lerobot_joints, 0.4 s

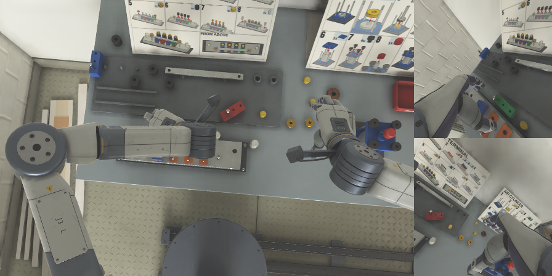R joints 93 52 -88 127 58 -83 77, 498 -162 264, 0 0 -100, 100 1 0, 96, tips 15 -12 123, 21 106 124, 4 106 125, -13 107 122, -28 104 102. L joints 91 31 -114 110 62 -99 148, 500 188 113, 1 0 -100, -42 -91 0, 83, tips 15 2 124, 23 -96 126, 6 -96 125, -10 -40 66, -21 -39 59. Torso joints 735. Camera 325 86 1078, 16 0 -99, 9 -100 1
{"right_j1.pos": 92.8, "right_j2.pos": 52.2, "right_j3.pos": -88.2, "right_j4.pos": 127.5, "right_j5.pos": 58.0, "right_j6.pos": -82.9, "right_j7.pos": 76.7, "right_grip.pos": 100, "right_thumb_x.pos": 15.0, "right_thumb_y.pos": -12.1, "right_thumb_z.pos": 123.1, "right_index_x.pos": 21.1, "right_index_y.pos": 105.7, "right_index_z.pos": 124.2, "right_middle_x.pos": 4.0, "right_middle_y.pos": 106.4, "right_middle_z.pos": 125.3, "right_ring_x.pos": -12.5, "right_ring_y.pos": 106.8, "right_ring_z.pos": 121.6, "right_little_x.pos": -28.1, "right_little_y.pos": 104.4, "right_little_z.pos": 102.2, "left_j1.pos": 91.0, "left_j2.pos": 31.5, "left_j3.pos": -114.0, "left_j4.pos": 110.0, "left_j5.pos": 61.7, "left_j6.pos": -98.7, "left_j7.pos": 147.9, "left_grip.pos": 87, "left_thumb_x.pos": 15.2, "left_thumb_y.pos": 2.4, "left_thumb_z.pos": 124.4, "left_index_x.pos": 23.4, "left_index_y.pos": -95.6, "left_index_z.pos": 125.6, "left_middle_x.pos": 6.1, "left_middle_y.pos": -96.1, "left_middle_z.pos": 125.4, "left_ring_x.pos": -9.8, "left_ring_y.pos": -39.9, "left_ring_z.pos": 65.9, "left_little_x.pos": -21.4, "left_little_y.pos": -38.9, "left_little_z.pos": 59.5, "t1.pos": 734.7}

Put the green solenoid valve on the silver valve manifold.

{"right_j1.pos": 93.1, "right_j2.pos": 52.2, "right_j3.pos": -88.0, "right_j4.pos": 127.6, "right_j5.pos": 58.5, "right_j6.pos": -83.1, "right_j7.pos": 76.7, "right_grip.pos": 100, "right_thumb_x.pos": 14.9, "right_thumb_y.pos": -12.0, "right_thumb_z.pos": 123.1, "right_index_x.pos": 21.1, "right_index_y.pos": 105.6, "right_index_z.pos": 124.3, "right_middle_x.pos": 3.9, "right_middle_y.pos": 106.3, "right_middle_z.pos": 125.3, "right_ring_x.pos": -12.6, "right_ring_y.pos": 106.7, "right_ring_z.pos": 121.6, "right_little_x.pos": -28.1, "right_little_y.pos": 104.3, "right_little_z.pos": 102.2, "left_j1.pos": 86.6, "left_j2.pos": 25.1, "left_j3.pos": -110.2, "left_j4.pos": 95.9, "left_j5.pos": 71.3, "left_j6.pos": -103.5, "left_j7.pos": 159.5, "left_grip.pos": 86, "left_thumb_x.pos": 15.5, "left_thumb_y.pos": 2.2, "left_thumb_z.pos": 124.4, "left_index_x.pos": 23.4, "left_index_y.pos": -95.8, "left_index_z.pos": 125.5, "left_middle_x.pos": 6.1, "left_middle_y.pos": -96.2, "left_middle_z.pos": 125.4, "left_ring_x.pos": -9.8, "left_ring_y.pos": -39.9, "left_ring_z.pos": 66.0, "left_little_x.pos": -21.3, "left_little_y.pos": -38.9, "left_little_z.pos": 58.9, "t1.pos": 731.5}
